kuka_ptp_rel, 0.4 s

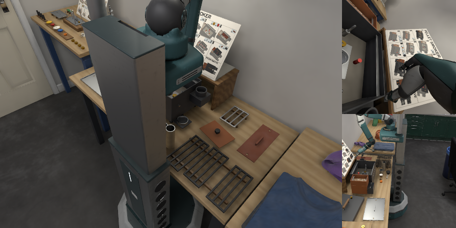R joints -27 67 139 -80 -28, 394 169 1004, 43 -10 -90, 63 75 22, 54, tips 15 0 124, 15 95 127, 6 43 74. Torso joints 924. Base. Camera -377 -481 1658, 49 51 -70, 73 -69 1

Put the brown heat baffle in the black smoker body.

PTP_REL {A1 13.38, A2 2.19, A3 3.17, A4 -10.88, A5 -5.94}
GRIP(52.4)
SET_thumb({thumb_x 0.0, thumb_y -1.9, thumb_z -0.8})
SET_index({index_x 0.0, index_y 1.4, index_z -1.2})
